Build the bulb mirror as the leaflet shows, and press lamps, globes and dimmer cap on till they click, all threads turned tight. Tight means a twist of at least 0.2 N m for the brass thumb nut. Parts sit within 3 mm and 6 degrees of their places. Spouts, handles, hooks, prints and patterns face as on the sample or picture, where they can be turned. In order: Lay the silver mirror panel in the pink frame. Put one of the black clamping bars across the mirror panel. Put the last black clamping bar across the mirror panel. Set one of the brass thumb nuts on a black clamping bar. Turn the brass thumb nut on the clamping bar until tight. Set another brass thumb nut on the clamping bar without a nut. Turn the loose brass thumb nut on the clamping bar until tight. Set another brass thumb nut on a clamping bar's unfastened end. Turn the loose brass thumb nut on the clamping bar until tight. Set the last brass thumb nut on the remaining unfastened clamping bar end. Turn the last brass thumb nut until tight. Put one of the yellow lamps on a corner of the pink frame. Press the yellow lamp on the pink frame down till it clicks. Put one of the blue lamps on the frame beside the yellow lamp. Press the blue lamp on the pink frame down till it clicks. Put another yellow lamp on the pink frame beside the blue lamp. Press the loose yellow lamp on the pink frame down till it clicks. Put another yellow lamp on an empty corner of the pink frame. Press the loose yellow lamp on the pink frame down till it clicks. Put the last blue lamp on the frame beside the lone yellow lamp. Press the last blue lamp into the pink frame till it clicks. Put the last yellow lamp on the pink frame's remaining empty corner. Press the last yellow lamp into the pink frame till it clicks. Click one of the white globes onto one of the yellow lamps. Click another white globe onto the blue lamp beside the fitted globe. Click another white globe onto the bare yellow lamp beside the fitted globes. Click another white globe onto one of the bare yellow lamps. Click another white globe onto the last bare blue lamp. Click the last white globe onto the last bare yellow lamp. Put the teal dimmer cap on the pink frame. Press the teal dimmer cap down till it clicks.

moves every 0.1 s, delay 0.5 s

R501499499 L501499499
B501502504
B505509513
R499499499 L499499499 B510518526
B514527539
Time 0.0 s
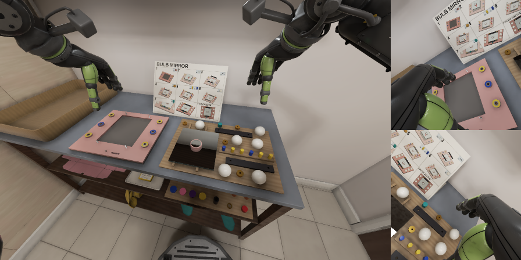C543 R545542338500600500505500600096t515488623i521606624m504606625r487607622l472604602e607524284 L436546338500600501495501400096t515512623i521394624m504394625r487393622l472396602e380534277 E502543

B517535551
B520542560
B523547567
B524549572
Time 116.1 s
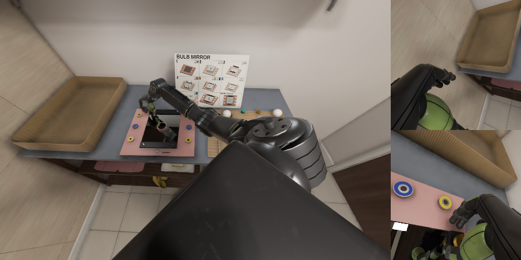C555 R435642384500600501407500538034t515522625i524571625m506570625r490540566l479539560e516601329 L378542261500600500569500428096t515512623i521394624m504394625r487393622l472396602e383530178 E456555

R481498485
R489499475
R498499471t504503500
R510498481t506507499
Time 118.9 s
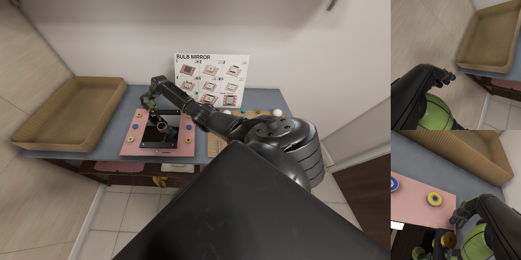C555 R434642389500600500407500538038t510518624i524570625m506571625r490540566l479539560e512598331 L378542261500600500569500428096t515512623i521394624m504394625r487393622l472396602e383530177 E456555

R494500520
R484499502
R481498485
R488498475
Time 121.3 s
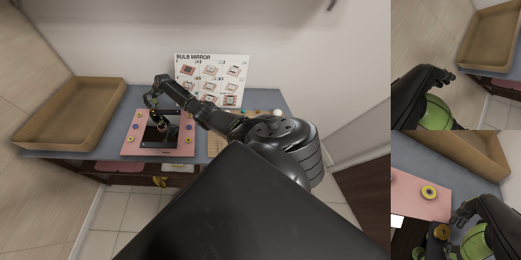C555 R436642393500600500407500538031t515525624i523570625m506571625r490540566l479539559e512595333 L378542261500600500569500428096t515512623i521394624m504394625r487393622l472396602e383530177 E456555

R515500525r500500501
R504501527
R493500521m500496499
R483498502i499497500m500499500
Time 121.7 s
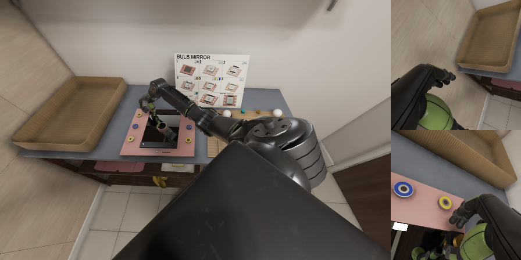C555 R435642384500600501407500538034t515522625i524571625m506571625r490540566l479539560e516601329 L378542261500600500569500428096t515512623i521394624m504394625r487393622l472396602e383530178 E456555

R481498485
R489498475
R498498471
R510498481t506506500i500501500
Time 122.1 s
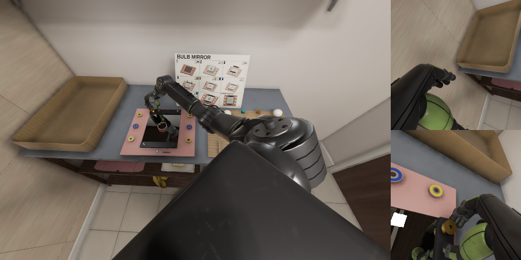C555 R440642392500600500407500538034t516523625i524573626m506571626r490540566l478539560e516598333 L378542261500600500569500428096t515512623i521394624m504394625r487393622l472396602e383530178 E456555

R521500497
R521500513t500501500
R515500525
R504501527t499499499m499494498
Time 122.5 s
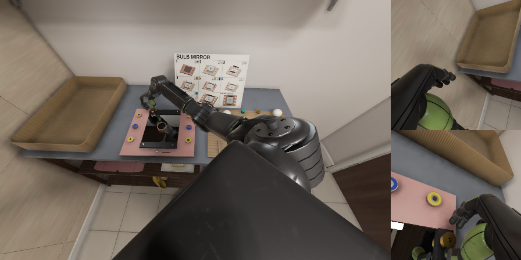C555 R434642389500600500407500538038t510518625i524570626m506570626r490540566l478539560e512597331 L378542261500600500569500428096t515512623i521394624m504394625r487393622l472396602e383530177 E456555

R493500521i499496499
R483498502
R481498485
R489498474m500501500
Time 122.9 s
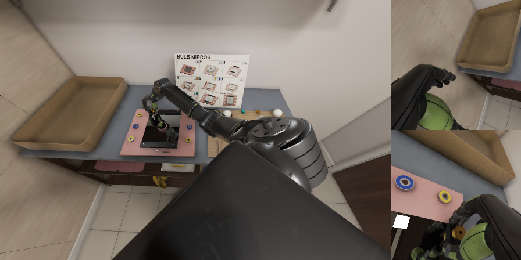C555 R439642386500600501407499537036t516523625i524571626m507576627r490540566l478539560e519601330 L378542261500600500569501428096t515512623i521394624m504394625r487393622l472396602e383530178 E456555

R498498471t504504500
R510498482t505507500
R521500497t501503500
R521500513
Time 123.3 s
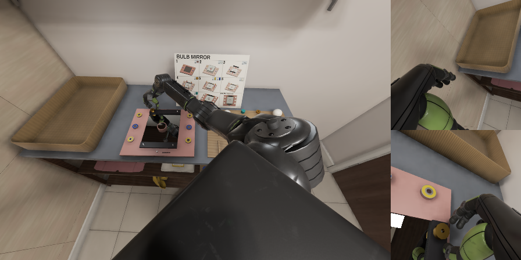C555 R436642393500600500407500538033t515523624i524571625m506570625r490540566l478539560e512595333 L378542261500600500569500428096t515512623i521394624m504394625r487393622l472396602e383530177 E456555

R515500525t499499500m500498500
R504500527m500493499
R493499521
R483498502m500499500
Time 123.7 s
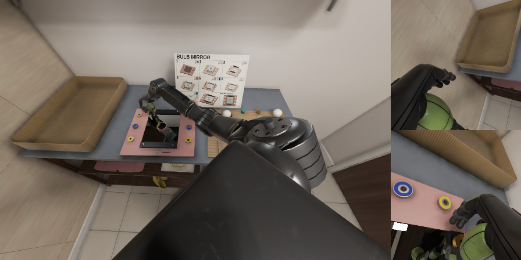C555 R435642384500600501407500538033t515523624i524570625m506571625r490540566l478539560e516601330 L378542261500600500569501428096t515512623i521394624m504394625r487393622l472396602e383530178 E456555

R481498486
R489499475m500501500
R499499471t505503500
R510498481t507506500
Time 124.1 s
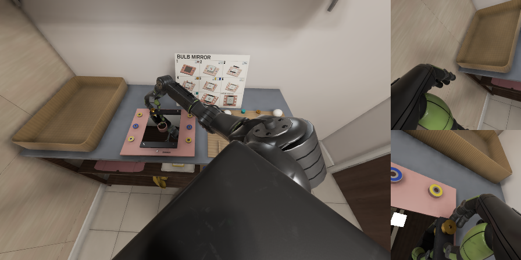C555 R440642392500600500407500538034t515523624i524573625m506571625r490540566l478539560e516598333 L378542261500600500569500428096t515512623i521394624m504394625r487393622l472396602e383530178 E456555

R520499497
R520500513t500501500
R515500525
R504500527m499494499
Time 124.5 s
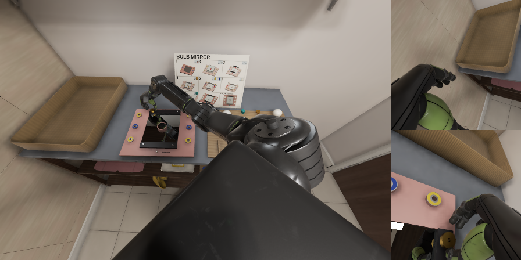C555 R434642389500600500407500538038t509517624i524570625m506570625r490540566l478539560e512597331 L378542261500600500569500428096t515512623i521394624m504394625r487393622l472396602e383530177 E456555

R494499521m499495499
R483498502m500499500
R481498485
R489498475
